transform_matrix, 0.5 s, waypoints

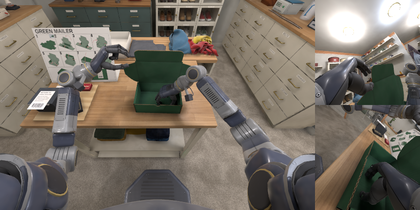R 490 -44 17, 1 0 -100, 10 100 0, 46, tips 15 15 124, 23 77 124, 6 74 124, -10 42 60, -22 41 54. L 549 134 248, 30 -89 -34, -36 22 -91, 26, tips 15 -27 125, 24 -68 125, 6 -67 125, -10 -40 66, -21 -39 60. Base. Head 0 54. Camera 102 1 542, 59 0 -81, 0 -100 0
right matrix: -0.995 0.096 0.006 0.490 0.096 0.995 -0.001 -0.044 -0.006 0.000 -1.000 0.017; gripper: 0.046; thumb: 0.015 0.015 0.124; index: 0.023 0.077 0.124; middle: 0.006 0.074 0.124; ring: -0.010 0.042 0.060; little: -0.022 0.041 0.054
left matrix: -0.884 -0.360 0.298 0.549 -0.391 0.223 -0.893 0.134 0.255 -0.906 -0.338 0.248; gripper: 0.026; thumb: 0.015 -0.027 0.125; index: 0.024 -0.068 0.125; middle: 0.006 -0.067 0.125; ring: -0.010 -0.040 0.066; little: -0.021 -0.039 0.060
base: 0.000 0.000 0.000
head: 0.001 0.944

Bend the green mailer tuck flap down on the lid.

right matrix: -0.996 0.093 0.004 0.490 0.093 0.996 0.001 -0.046 -0.004 0.002 -1.000 0.000; gripper: 0.031; thumb: 0.016 0.022 0.124; index: 0.023 0.074 0.125; middle: 0.006 0.075 0.124; ring: -0.010 0.042 0.059; little: -0.021 0.041 0.054
left matrix: -0.735 -0.655 0.175 0.550 -0.380 0.184 -0.907 0.132 0.561 -0.733 -0.384 0.271; thumb: 0.015 -0.027 0.124; ring: -0.010 -0.040 0.067
head: -0.001 0.943
